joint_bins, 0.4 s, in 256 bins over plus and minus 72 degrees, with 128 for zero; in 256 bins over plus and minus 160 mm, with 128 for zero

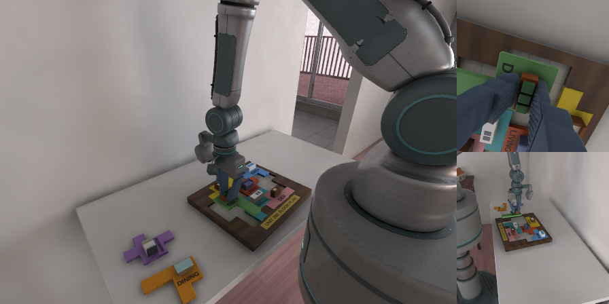R joints 7 43 129 -1 8 98, 429 -53 870, 0 0 -100, 97 -25 0, 17. Torso joints 287. Base. Camera 141 442 1331, 43 -77 -48, -87 -49 0

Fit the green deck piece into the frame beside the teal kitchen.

128 131 127 128 126 128 1 128 128 128 128
